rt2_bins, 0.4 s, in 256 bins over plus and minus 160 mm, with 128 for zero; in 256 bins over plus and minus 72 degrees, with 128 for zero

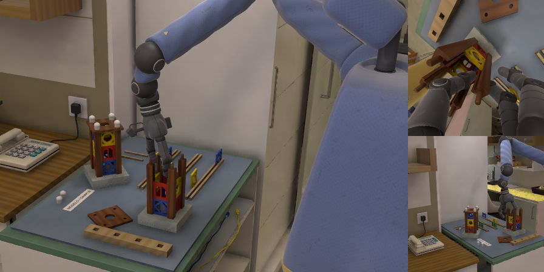R 676 -59 159, -29 -3 -96, 79 -57 -22, 21, tips 0 -11 176, 15 57 178, -15 9 176. Base. Camera -287 1128 930, 53 -75 -39, -81 -58 4

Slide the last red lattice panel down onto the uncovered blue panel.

0 128 128 122 128 128 128 244 128 128 128 128 128 128 128 128 128 128 128 128
